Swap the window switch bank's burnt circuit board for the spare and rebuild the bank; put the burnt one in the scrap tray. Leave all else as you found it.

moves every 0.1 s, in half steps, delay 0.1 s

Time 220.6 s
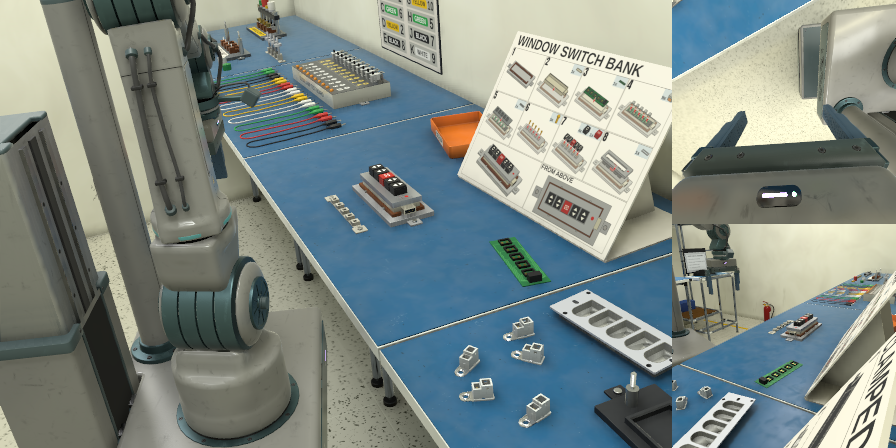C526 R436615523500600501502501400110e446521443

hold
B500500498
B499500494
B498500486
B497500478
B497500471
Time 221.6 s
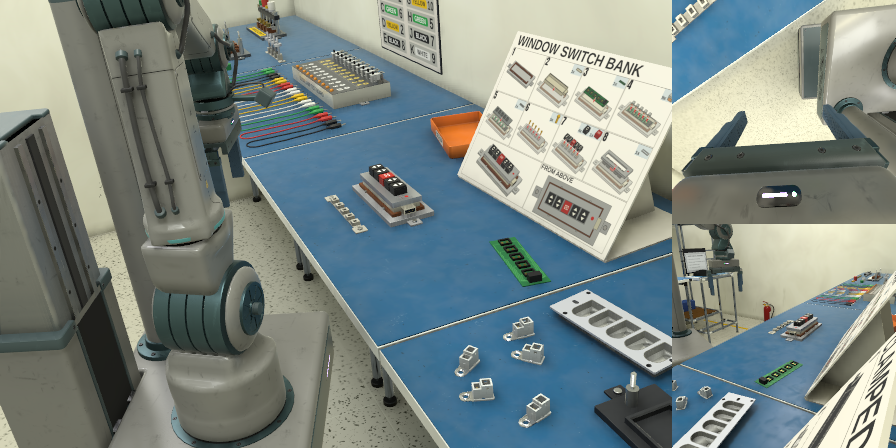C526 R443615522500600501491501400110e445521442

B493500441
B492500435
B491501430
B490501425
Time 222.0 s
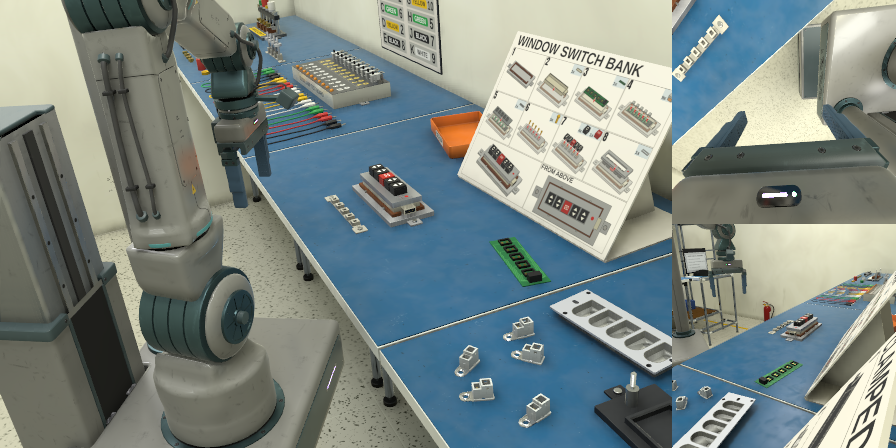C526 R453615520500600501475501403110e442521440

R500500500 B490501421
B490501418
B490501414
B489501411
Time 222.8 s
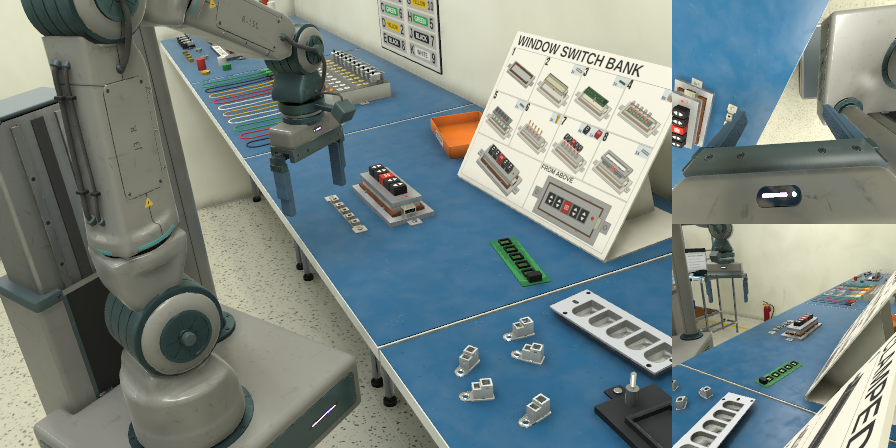C526 R479615505500600501435501424110e434521438

B489501406
B489501406
B489501408
B489501409
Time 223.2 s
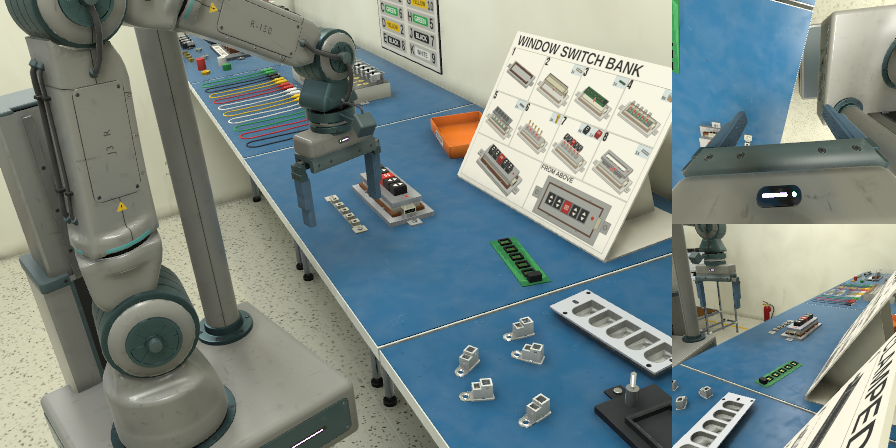C526 R489615493501600501419501441110e429521438

B489501412
B489501415
B490501419
B490501422
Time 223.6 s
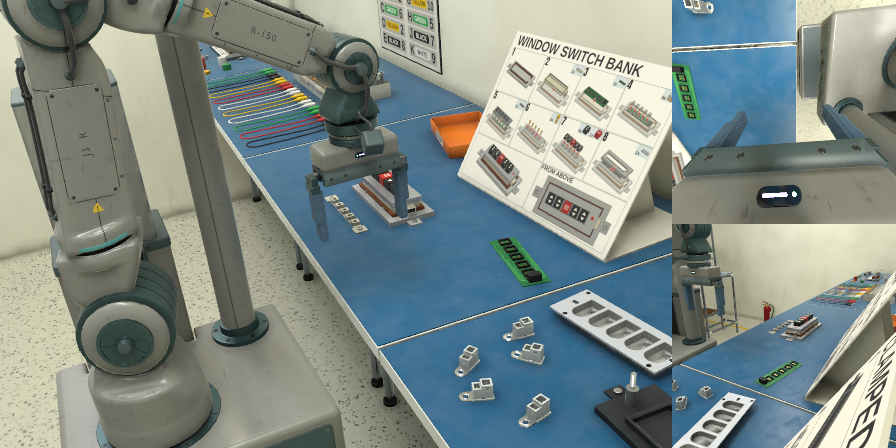C526 R496615476501600500406501465110e425521440

B491501426
B491501431
B492501437
B493501442
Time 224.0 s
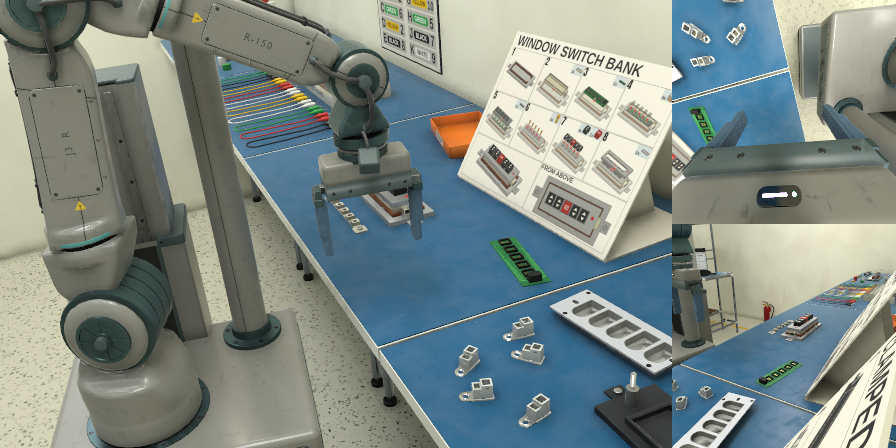C526 R499615463501600500401501485110e421521442

B494501448
B494501454
B495501461
B496501467
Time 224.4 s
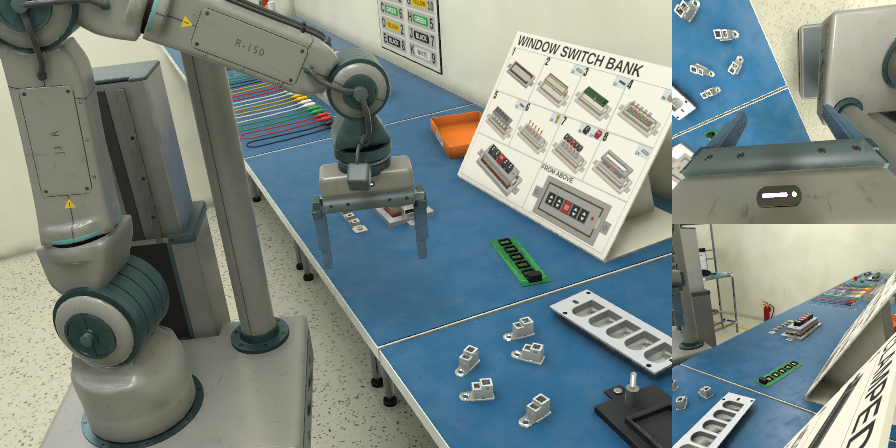C526 R499615453501600500400501500110e419521444

B497501474
B498501481
B499501488
R501500502 B499501495
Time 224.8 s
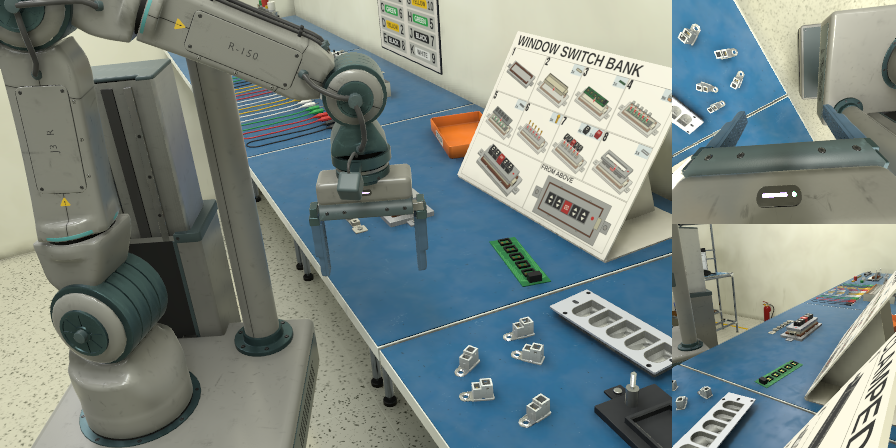C526 R499615448501600500400501508110e418521445

B494501501
B485501509
B473500518
B462499529
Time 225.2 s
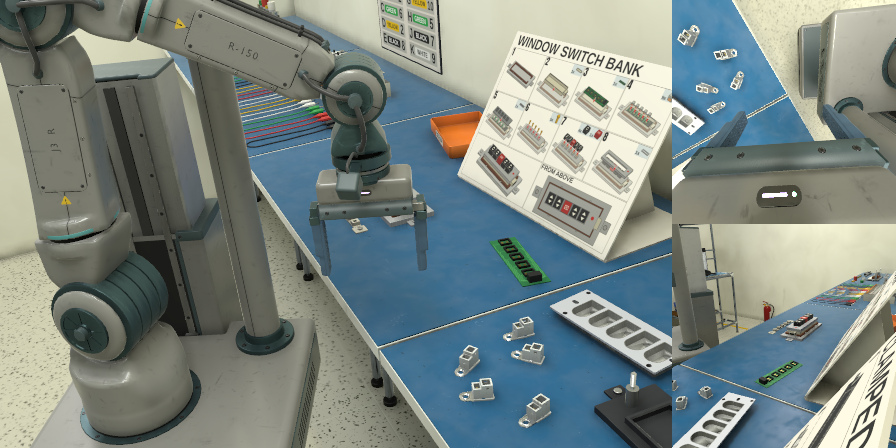C526 R499615449501600500400501509110e418521447

B452499537
B443498540
R499498503 B436497544
B431496548
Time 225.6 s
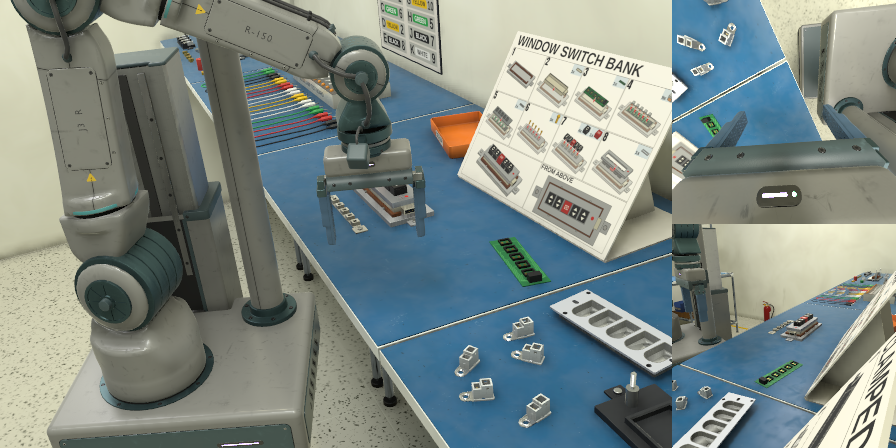C526 R501615473501600500400501502110e420521465

B428496548
B426496547
B427496546
B429496544
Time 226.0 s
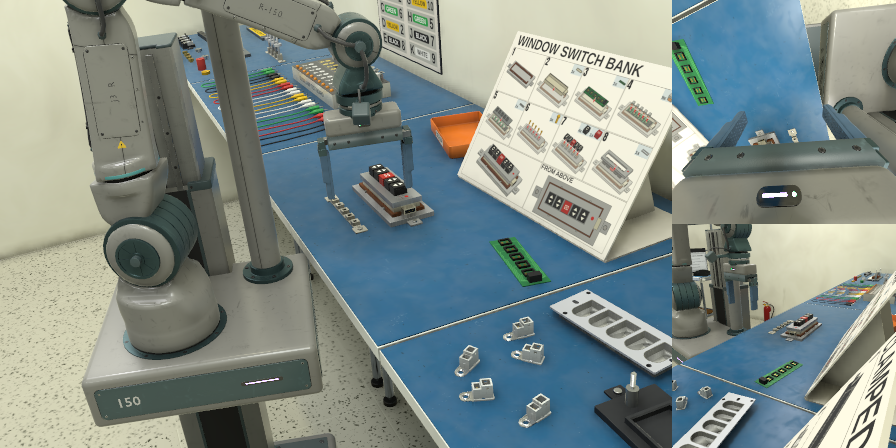C526 R499615513501600500401501489110e420521494

B434496541
B439497536
B447497530
B456498523
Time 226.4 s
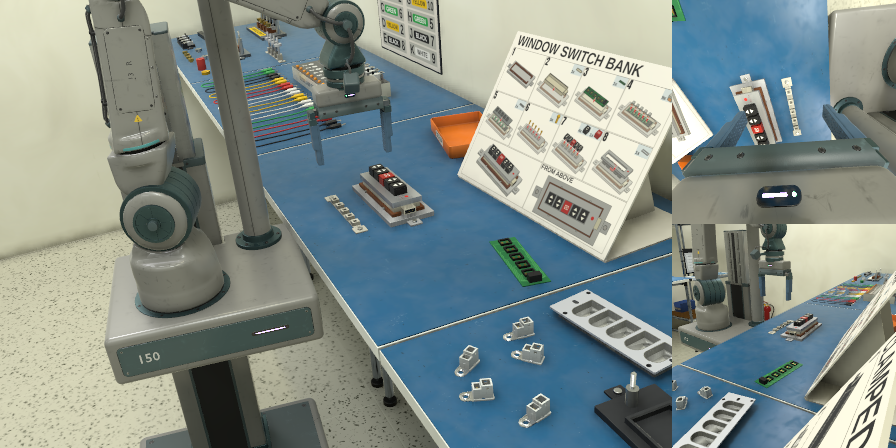C526 R493615549501600500403501477110e417521521

B468498518
R501500496 B479499510
B490499504
hold
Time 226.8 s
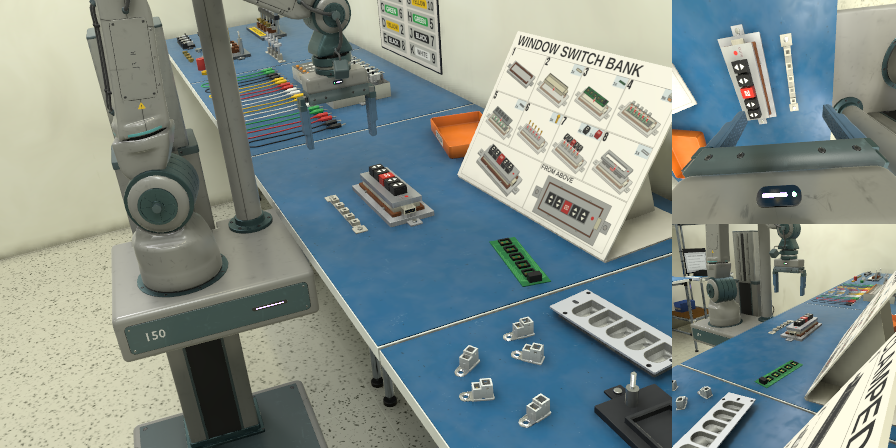C526 R488615568501600500404501472110e414521536

hold
hold
hold
R508504500500500500464 B500500500
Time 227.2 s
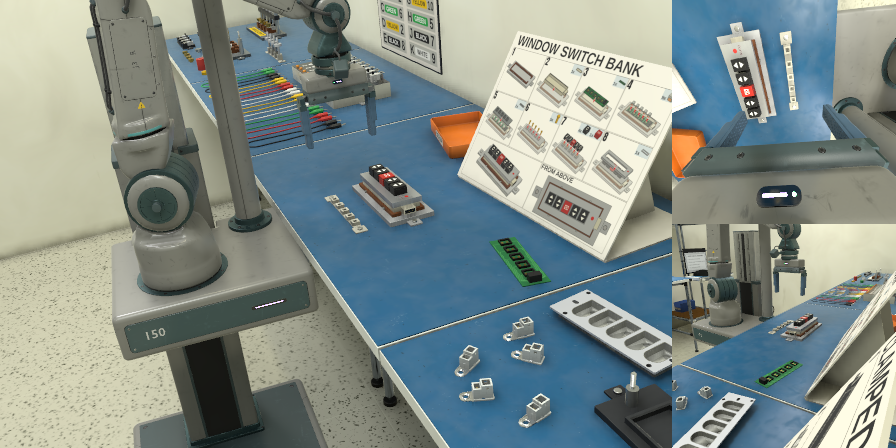C526 R488615568501600500404501472110e414521536

R522510497500498500500
R545520496500496500500
R563528495500496500500
R579536496500494500500
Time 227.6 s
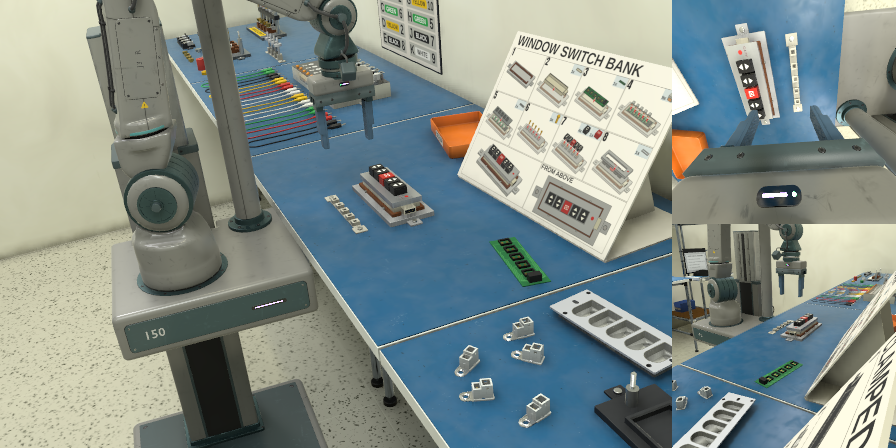C526 R491616568501600500404501471074e419522537

R584542495500494500500
R576556495500494500500
R560566496500496500500
R535564498
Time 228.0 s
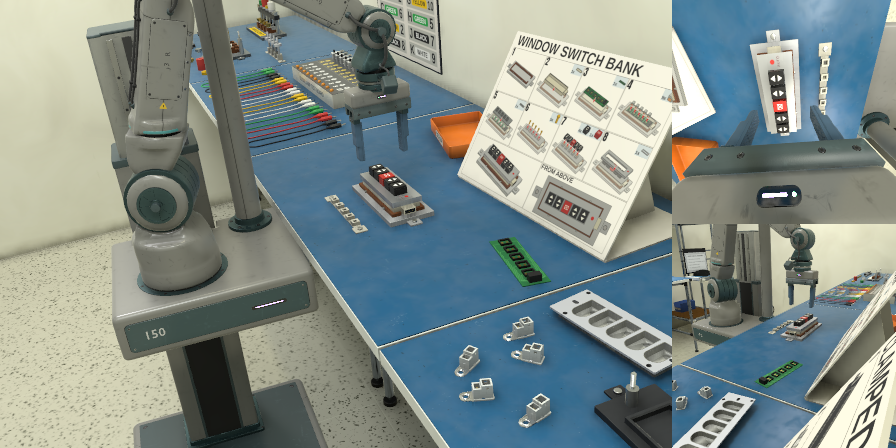C526 R508625567500600500406500467074e437525537

R516552499
R504534499
R500518500
R500506500
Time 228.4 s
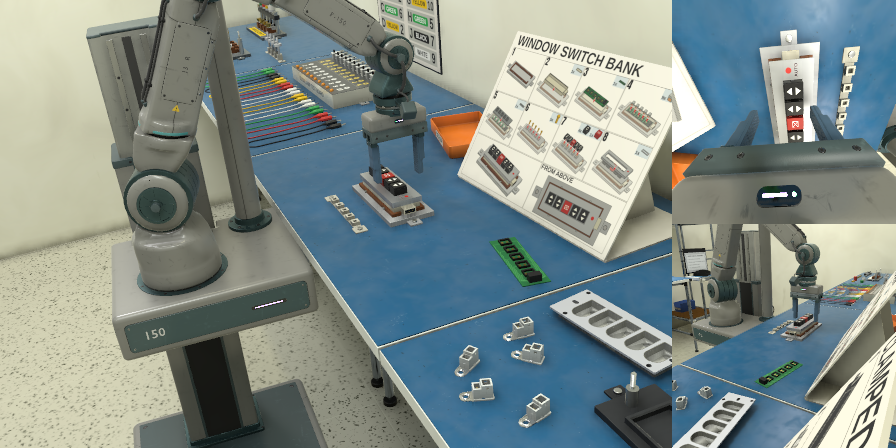C526 R513636567500600500406500466074e447528538

hold
hold
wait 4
R488500502
R478504505
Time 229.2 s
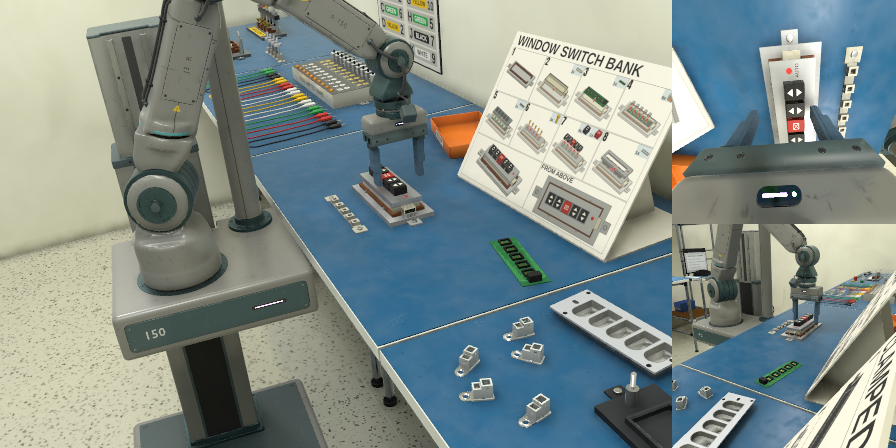C526 R513637567500600500406500466074e447529538

R473512506
R479520507
R489520504
R496516501
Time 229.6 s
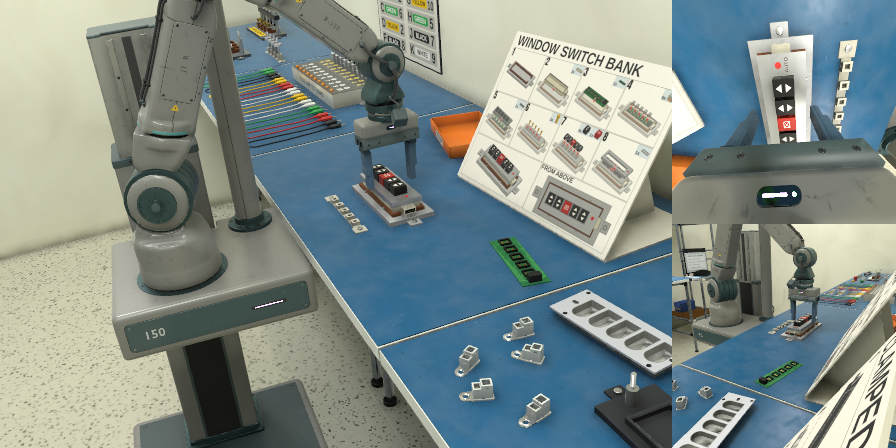C526 R509639568500600500406500466074e445528538

hold
hold
hold
R498500501500500500475
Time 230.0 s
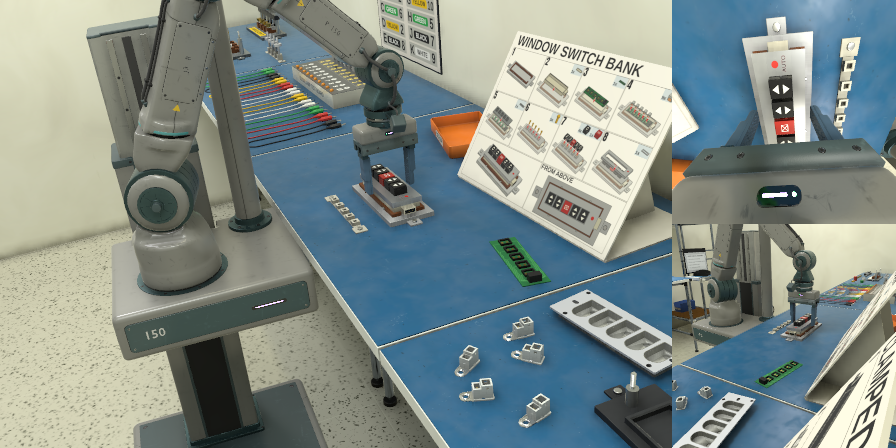C526 R509641568500600500406500466074e446528538

hold
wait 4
R500494500
R500486500
R500474500
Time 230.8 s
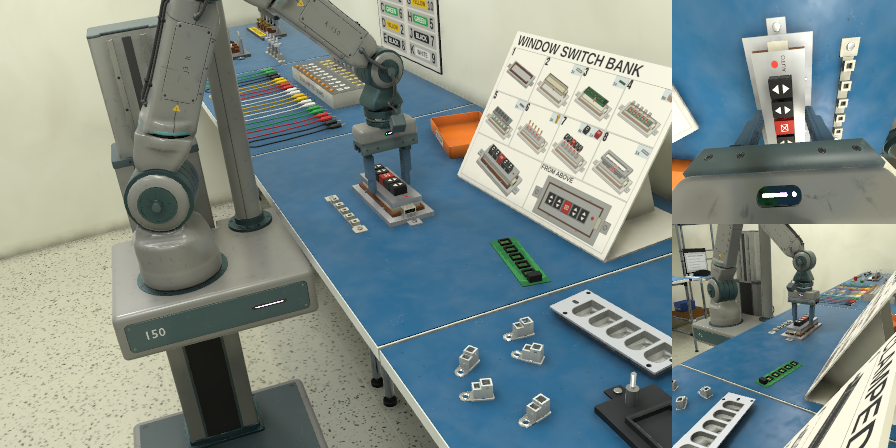C526 R508641568500600500406500466058e446528538

R498462501
R502456506
R506454519
R517468547
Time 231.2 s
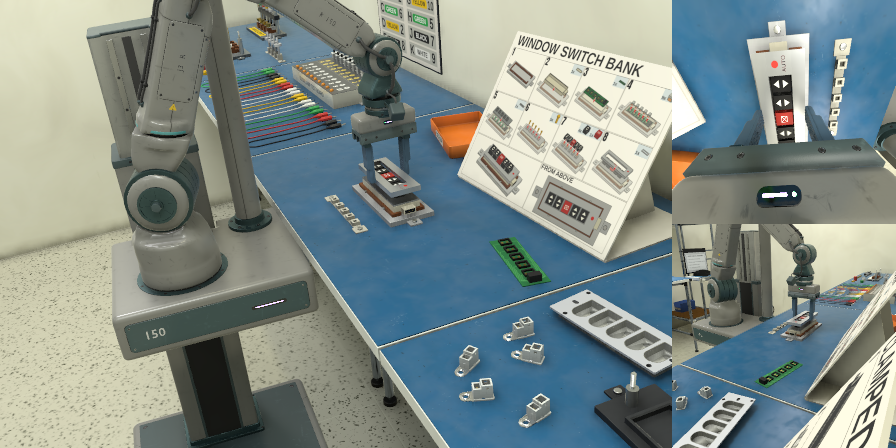C526 R508635568500600500406500466058e442527538

R526490578
R532504597
R534508603
R535508604501500497500
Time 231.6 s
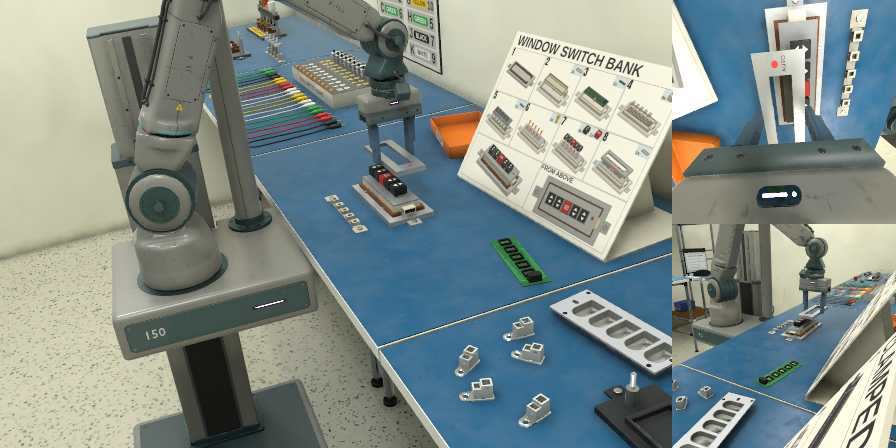C526 R513631581500600500406500466058e448529542

R535512604
R529526594
R523546574
R513556542
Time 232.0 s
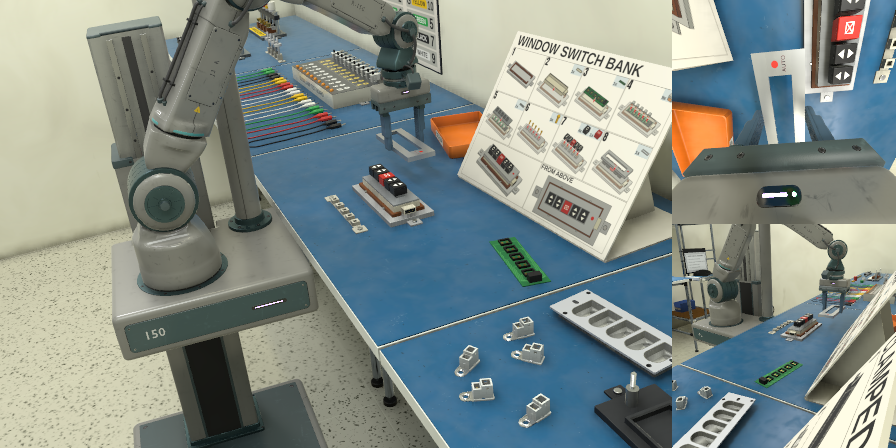C526 R519634602500600500406500466058e459536551

R505554515
R500536500
R497520499
R500506500
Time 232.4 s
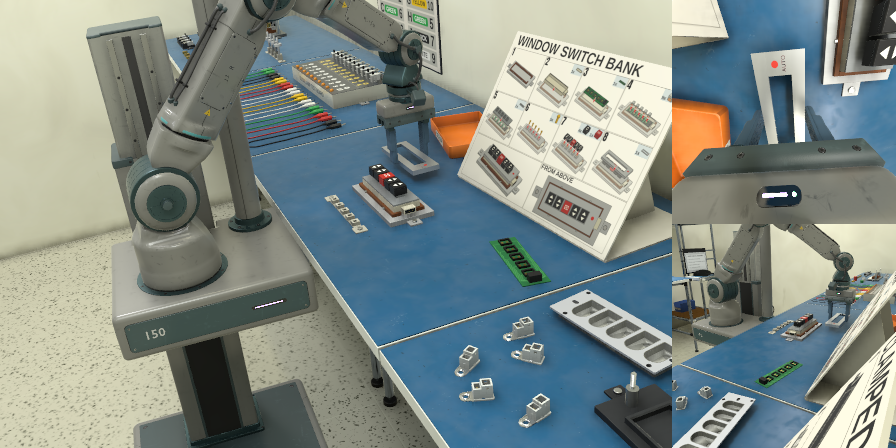C526 R521644607500600501406501466058e465541556

hold
hold
hold
R498508501
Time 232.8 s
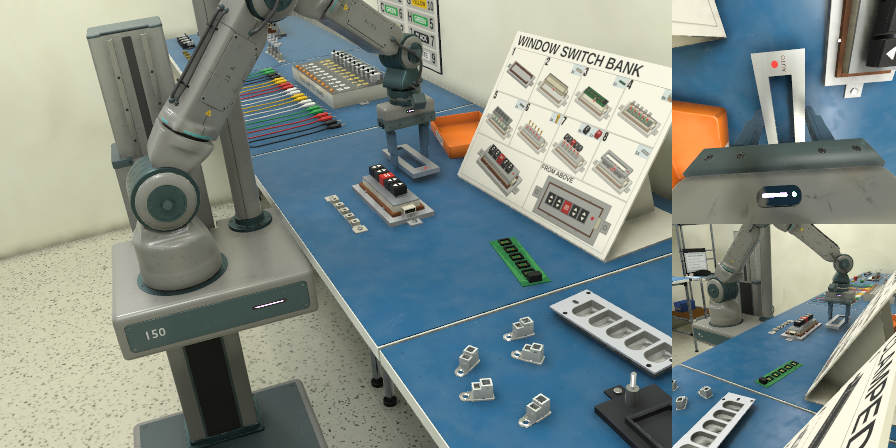C526 R521645607501600501406501466058e465542556

R498516501498500501500
R500518500
R500514500
hold
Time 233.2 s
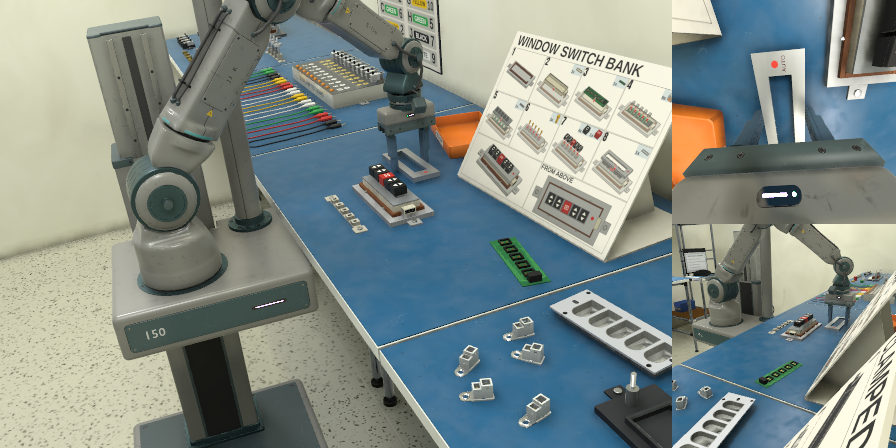C526 R521647607500600500406500466058e466543557

hold
hold
R499502498500500500510
R499502498500500500508
hold
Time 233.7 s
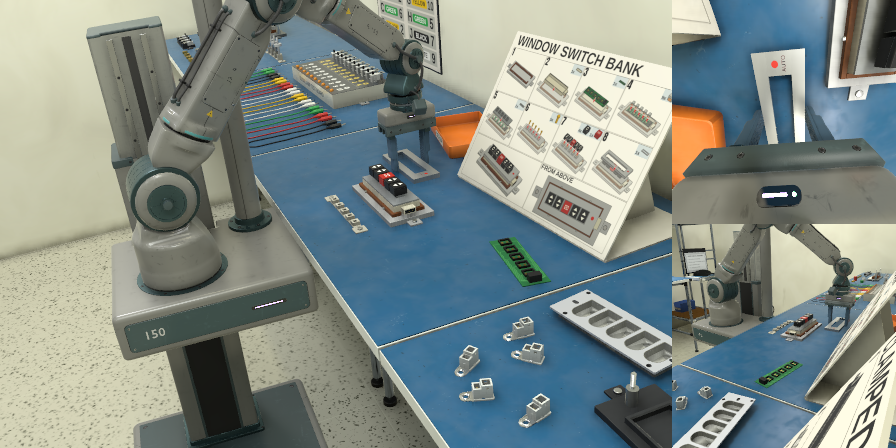C526 R521648607500600501406500466068e466543557

R498500501
R498492501
R500478500
R499452498
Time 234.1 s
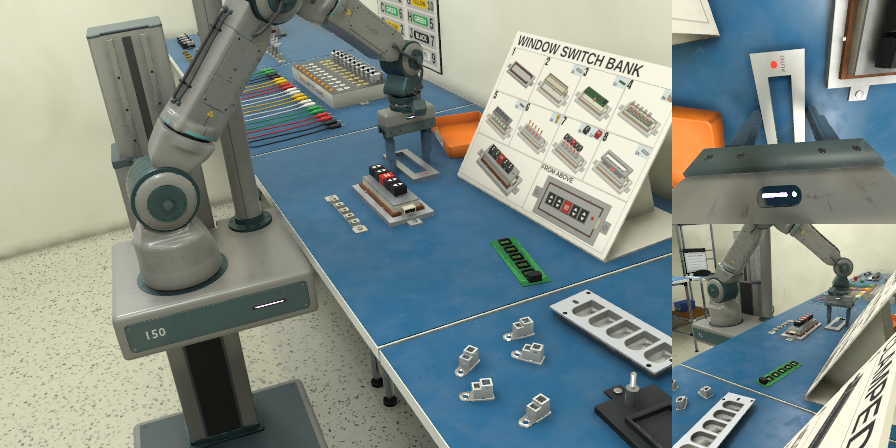C526 R521648607500600500406500466066e466543557

R499426496
R492420475
R480438437
R470466403
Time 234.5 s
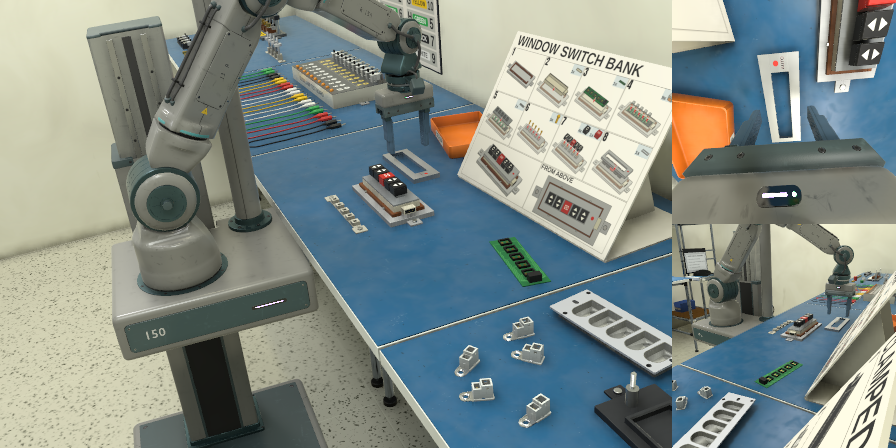C526 R521637607500600501406501466066e461538553

R464482390
R463492388500500500500
R463494388
R466508397
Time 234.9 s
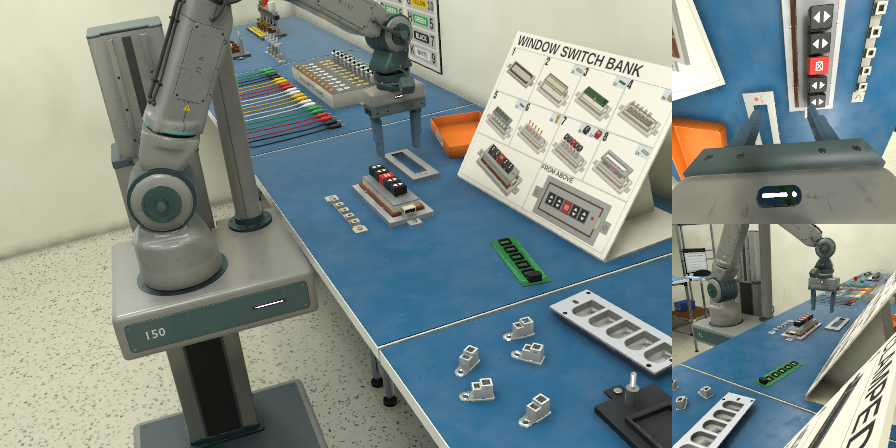C526 R514631585501600501406501466066e449530543

R473532418
R482548449
R492546475
R496534495
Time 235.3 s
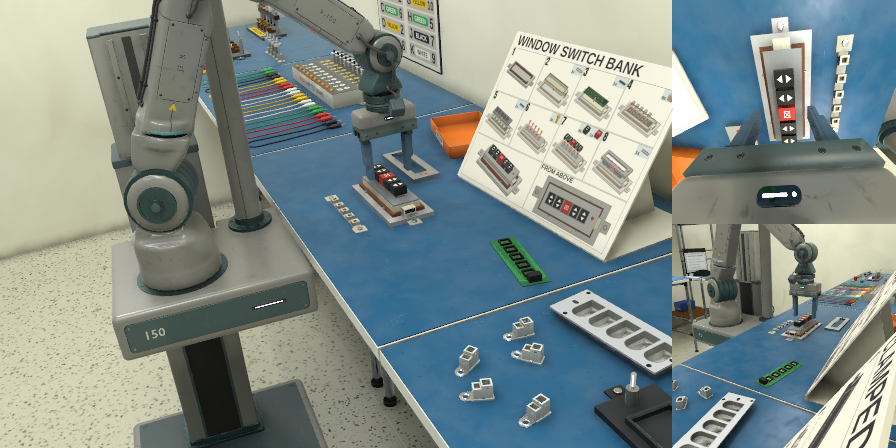C526 R509636569501600501406501466066e443527538

R500524500
R500514500
hold
hold
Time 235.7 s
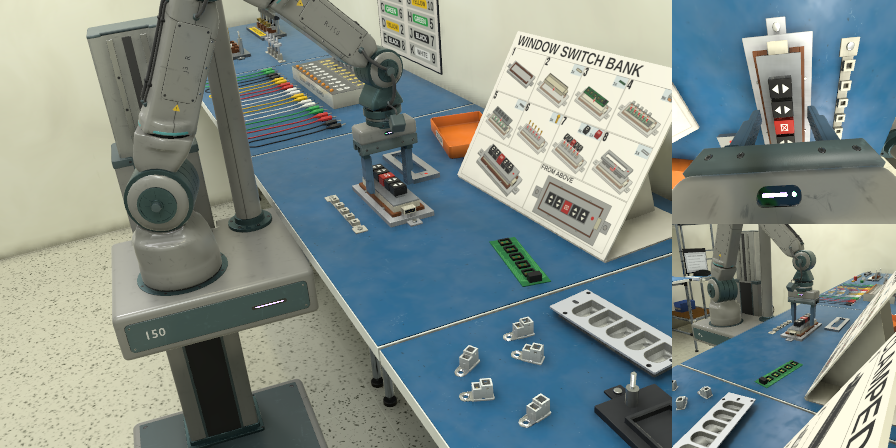C526 R508641568501600500406501466066e446528538

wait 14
R500502500
hold
hold
hold
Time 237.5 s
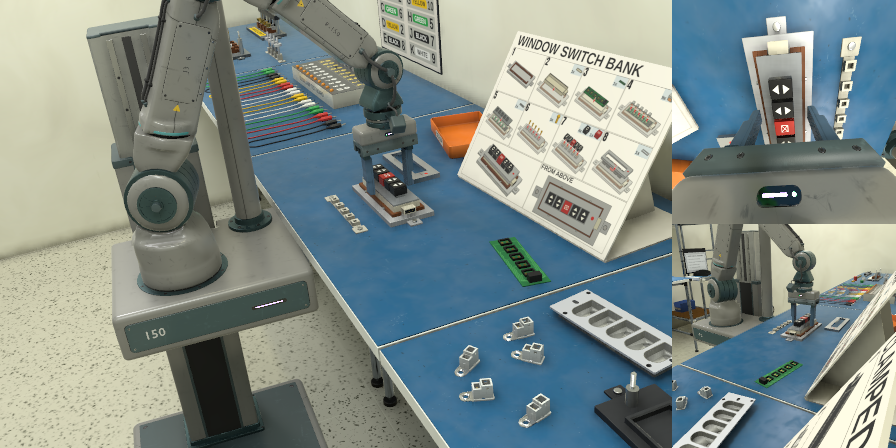C526 R509642568501600500406501466066e446528538

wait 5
R500500500502500499475
hold
R497500499500500500500
hold
R500496500
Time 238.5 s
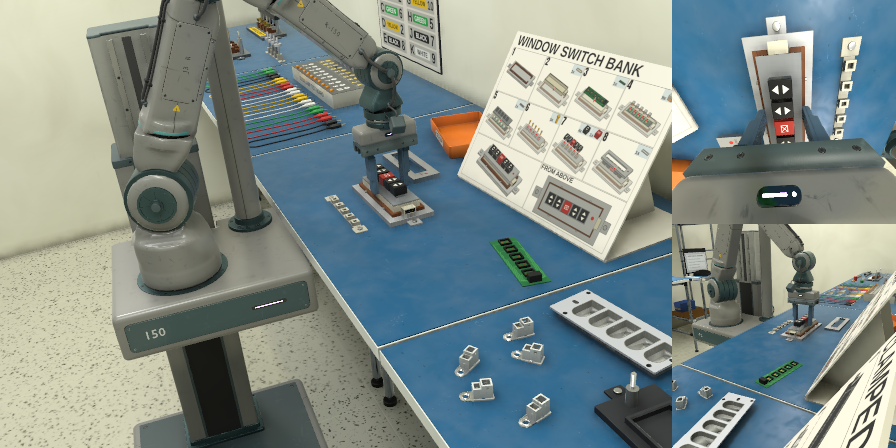C526 R508642568501600501406501466051e446528538

R500490500
R500480500
R500468500
R512470498
R534472496
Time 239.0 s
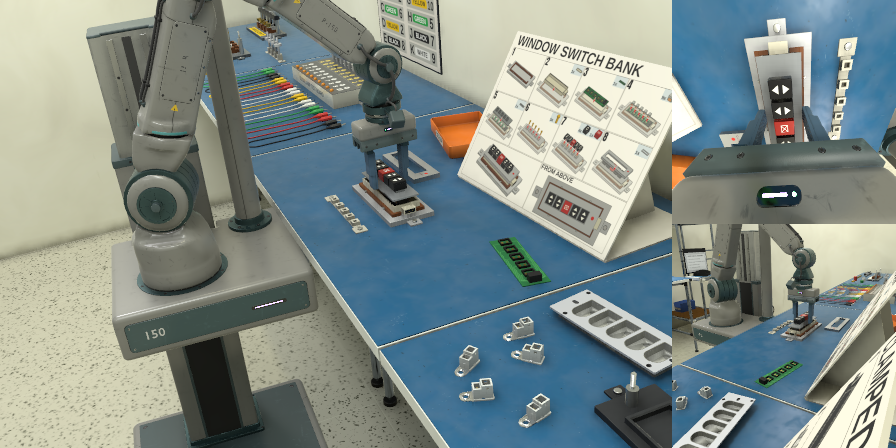C526 R508638568501600501406501466051e444527538

R565482492
R589496489
R601510487
R601520487
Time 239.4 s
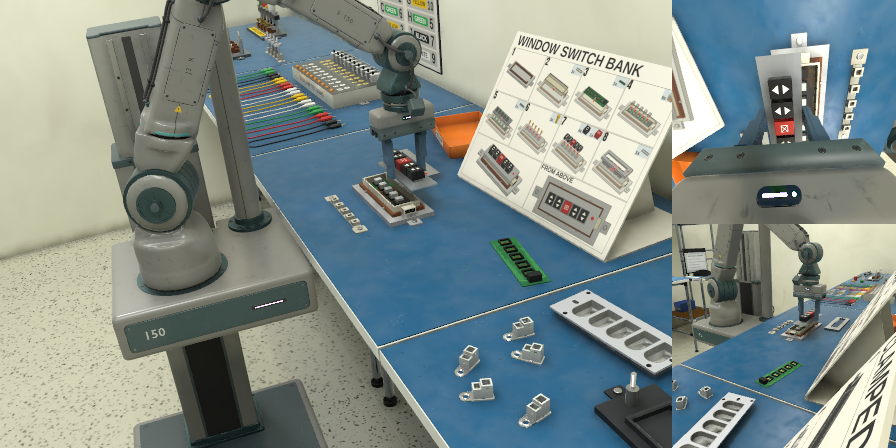C526 R520635567501600501406501466051e451530537

R579530492
R547542496
R516540499
R502528499
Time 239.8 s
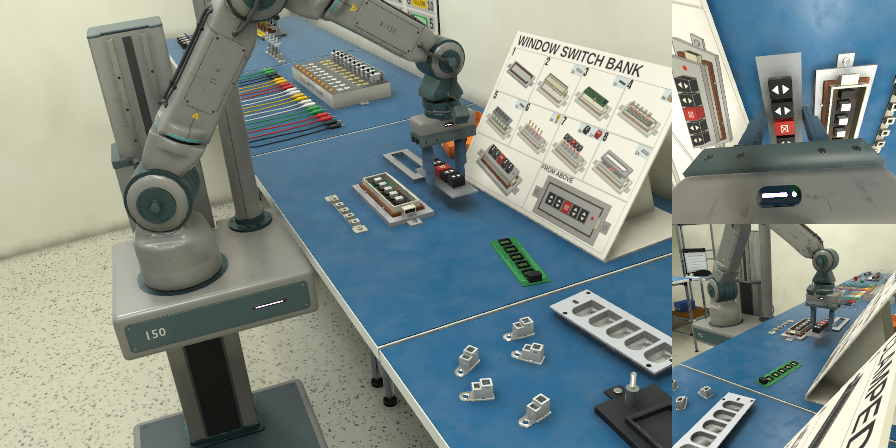C526 R536640565500600501406500466051e465538537

R500512500
hold
R500500500
hold
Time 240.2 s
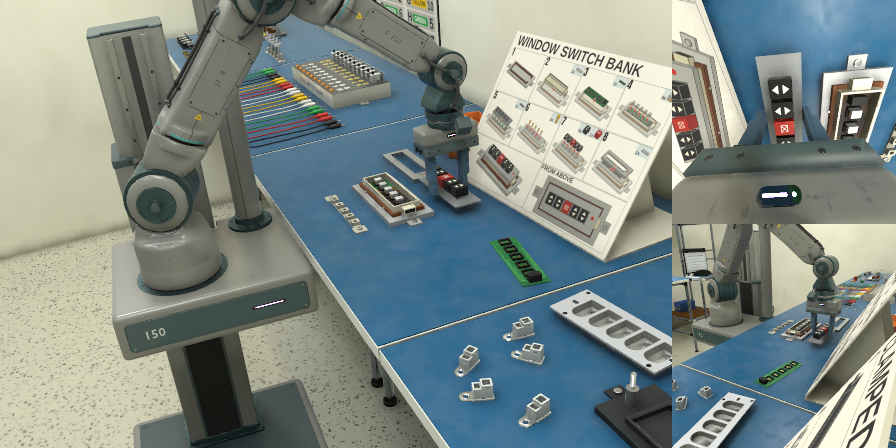C526 R536644565501600501406501466051e466539538

hold
R498508501
R498518501
R497520499
R499514498
R500506500
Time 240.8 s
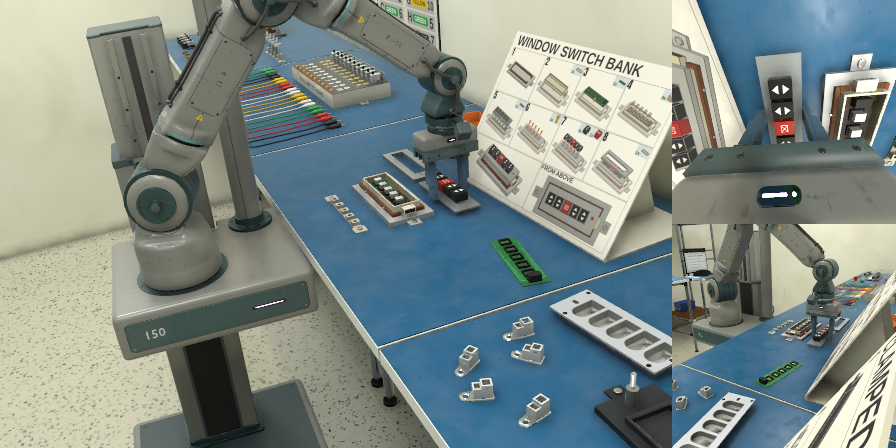C526 R536647565501600501406501466051e468540538

hold
hold
hold
R500502500500500500513
hold
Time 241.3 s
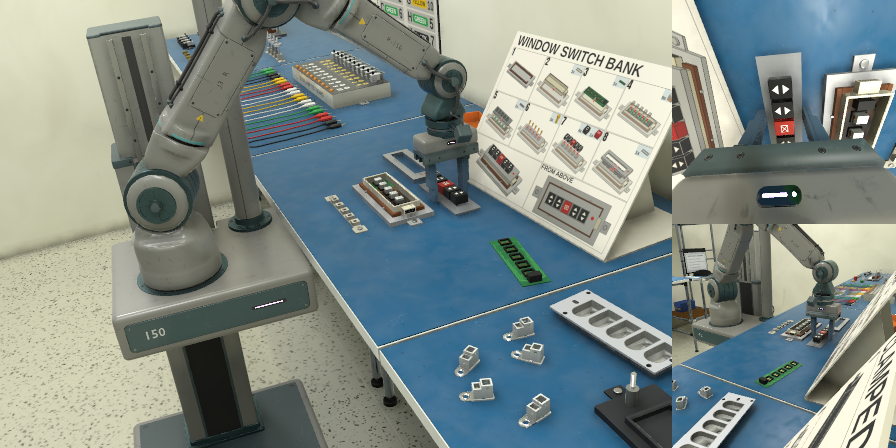C526 R536648565501600501406501466051e468540538

hold
hold
R498498501
R500488500
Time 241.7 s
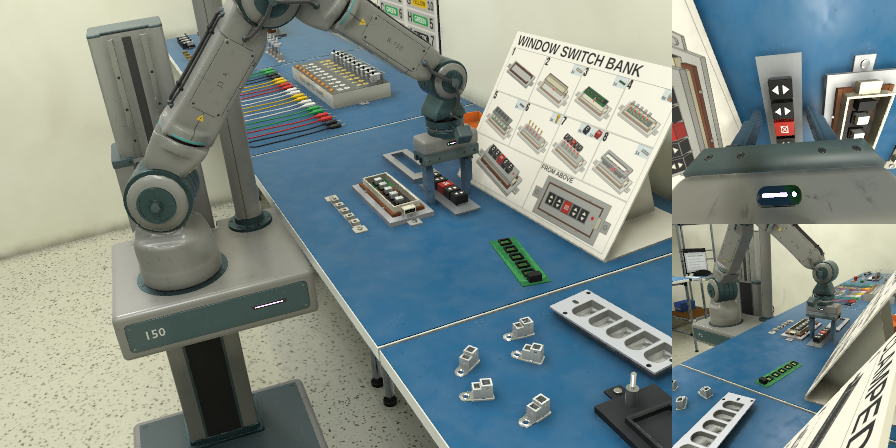C526 R536648565501600501406501466064e468541538

R498472501
R494448502
R483434507
R455444524
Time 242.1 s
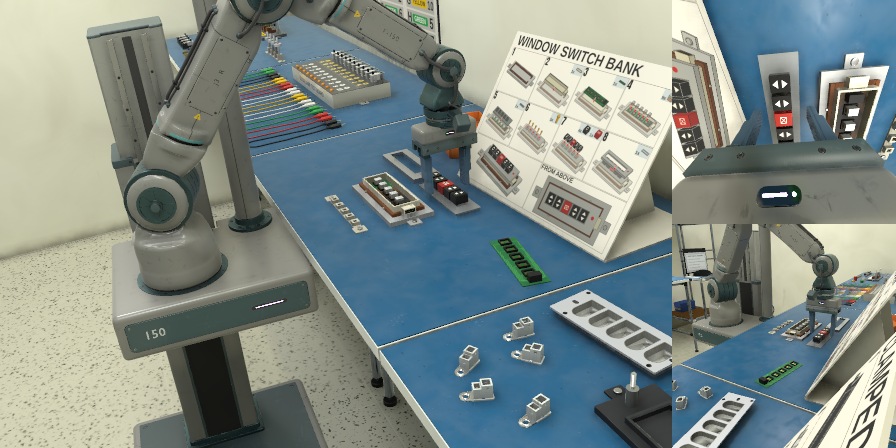C526 R535641565501600501406501466064e466539538

R426468540500500500460
R407486550500500500460
R405492551500500500467
R407496550
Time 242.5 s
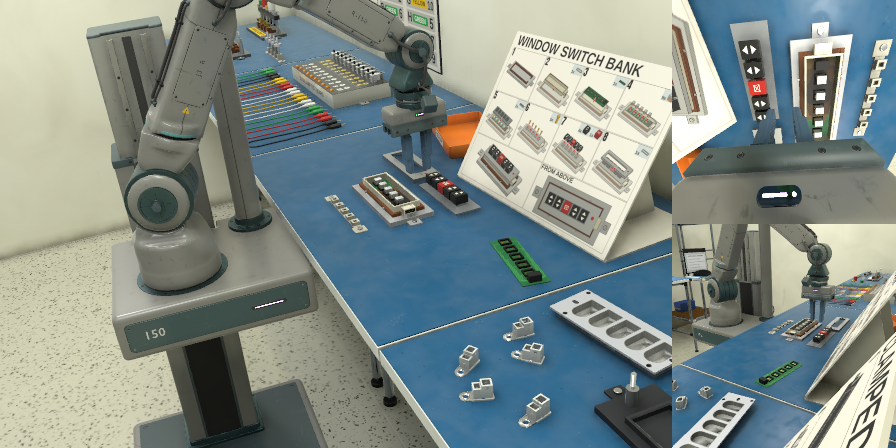C526 R521635573501600501406501466022e454532539

R412500546
R432514536
R457524522
R480524510
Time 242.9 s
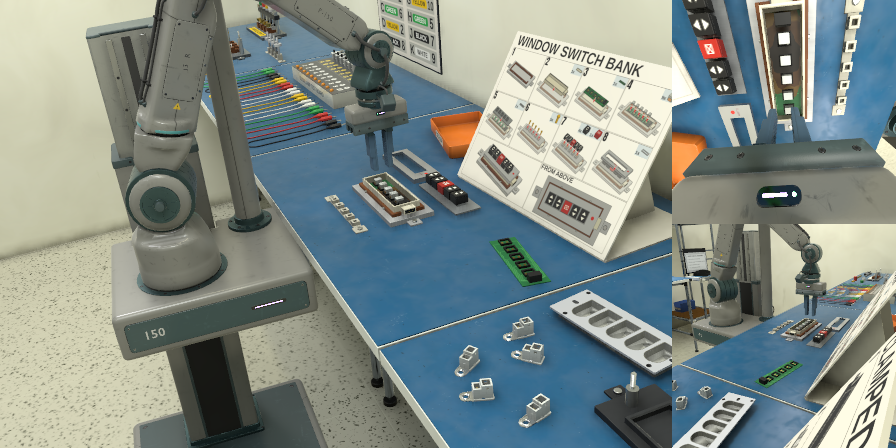C526 R506636581502600501406502466019e444528542

R492516502
hold
hold
R500500500
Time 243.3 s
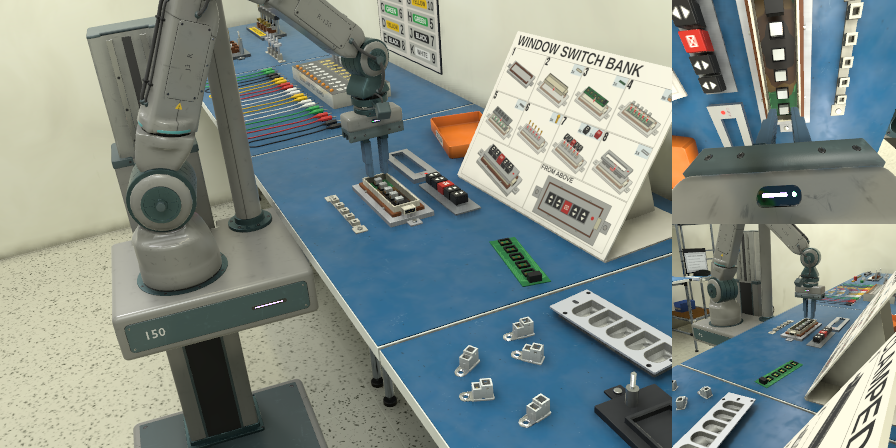C526 R503639582501600501406501466019e445528542

hold
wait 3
R500510500
R498520501
R498522501
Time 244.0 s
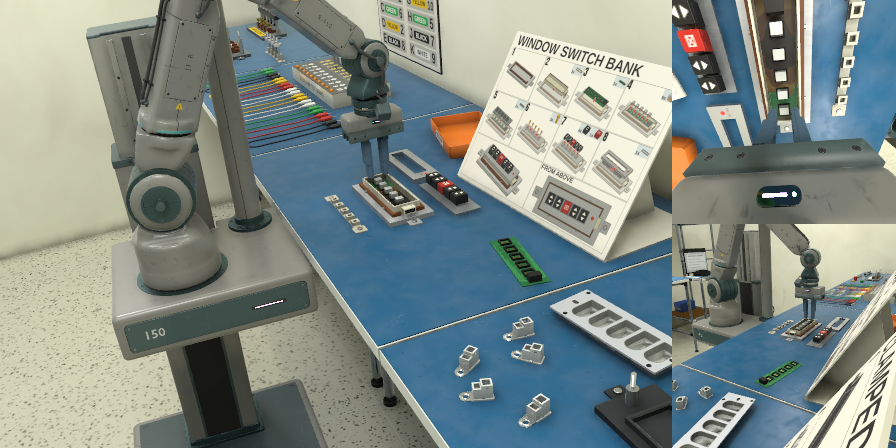C526 R503640582501600501406501466019e445528542

R500516500
R499508498
hold
R500500500
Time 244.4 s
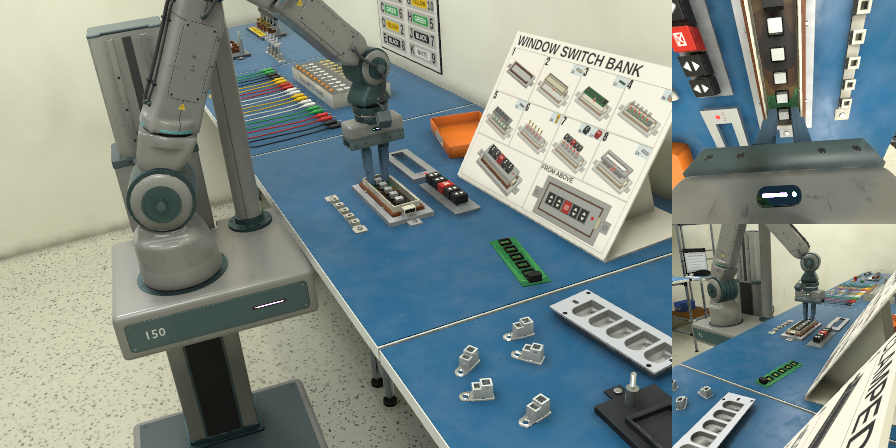C526 R503643582501600501406501466019e447529543

R500500500500500500487
hold
hold
hold
hold
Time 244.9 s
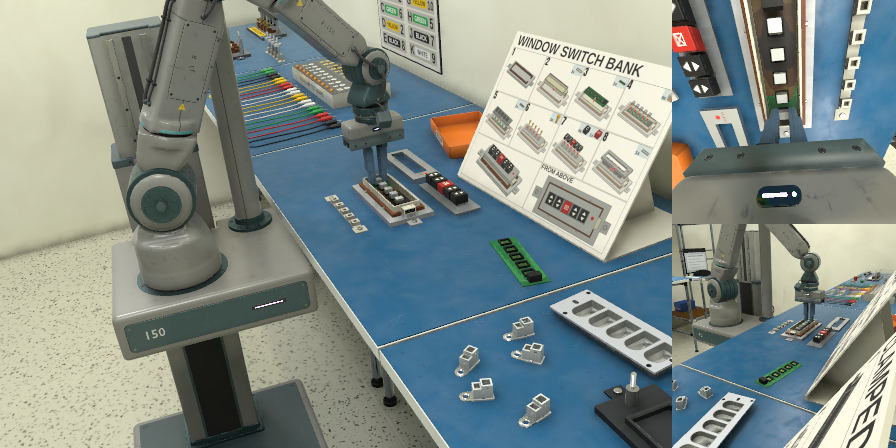C526 R503643582501600501406501466013e447529543

hold
R500486500
R503472497
R514458479500502500500
R532458454500504500500
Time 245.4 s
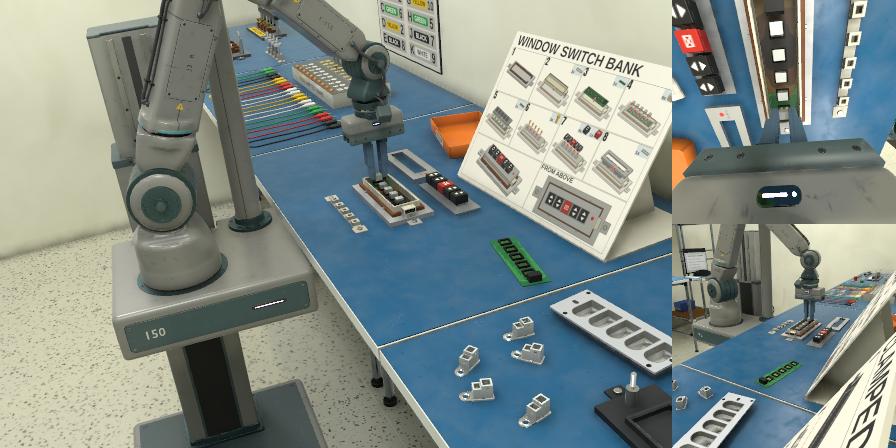C526 R503641582501600501406501466013e446528543

R551472430501506502500
R563490413501508502500
R569502405500508500500
R568502403499508498500
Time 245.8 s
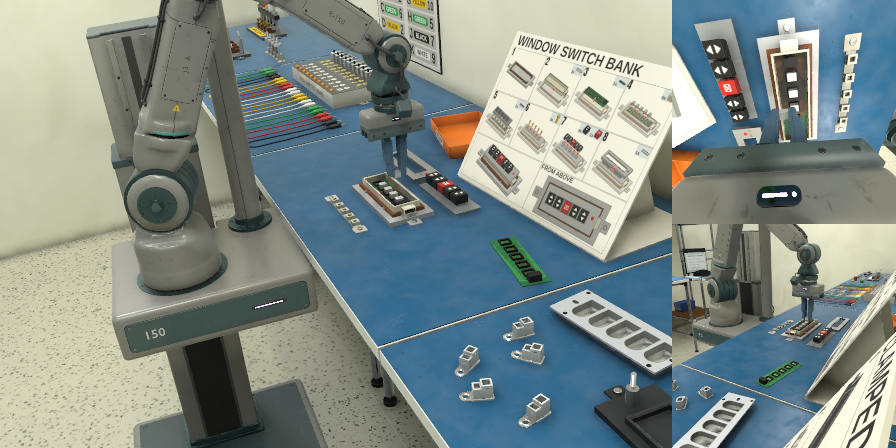C526 R512635570500600501405501470013e446528538

R568502403500508500500
R570502403500508500500
R570504403500508500500
R568502403497508499500
